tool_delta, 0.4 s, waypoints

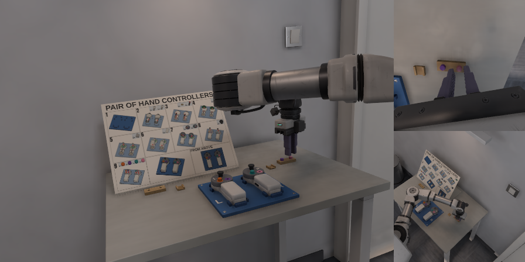R 302 323 910, 0 100 0, 81 0 58, 20. Base. Camera 361, -2 23 97, 100 9 0

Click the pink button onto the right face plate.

R500500515499500500500 B500500500
